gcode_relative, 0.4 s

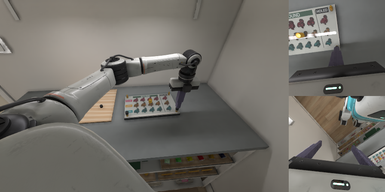R 292 -231 383, 0 0 -100, 0 100 0, 128. L 577 217 70, 0 0 -100, 77 -64 0, 0. Base. Head 43 39. Camera 133 58 487, 57 53 -63, 68 -73 0

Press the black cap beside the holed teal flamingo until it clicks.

T2 G91 G1 X0.0 Y0.0 Z-5.3
